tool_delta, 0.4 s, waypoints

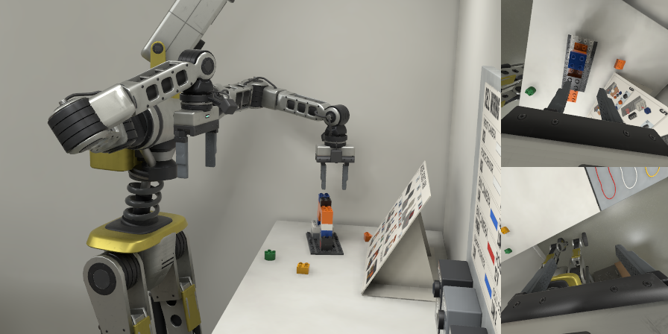R -107 317 1458, 0 100 0, -41 0 -91, 110. L 254 505 2082, 0 100 -1, 100 0 -1, 50. Base. Camera 687, 0 21 98, 100 -1 0

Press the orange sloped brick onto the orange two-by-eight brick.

R501499500 L535609575501501499500 B500500500
